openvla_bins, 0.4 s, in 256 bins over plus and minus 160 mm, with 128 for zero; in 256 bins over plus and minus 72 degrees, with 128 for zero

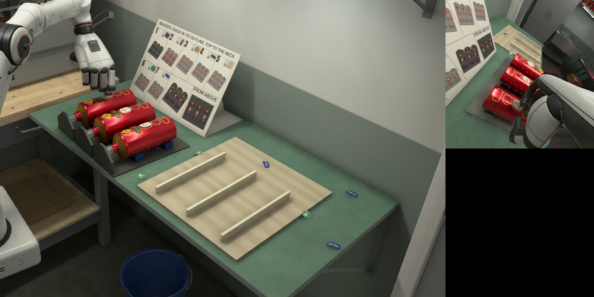R -411 -198 1777, -14 76 63, 57 58 -57, 16, tips 24 40 155, 24 93 156, 9 61 104, -14 56 92, -30 55 84. Base. Camera 949, 7 -83 -55

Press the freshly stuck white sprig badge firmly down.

124 131 136 135 125 133 30 128 128 128 128 128 128 128 128 128 128 128 129 128 128 128 128 128 128
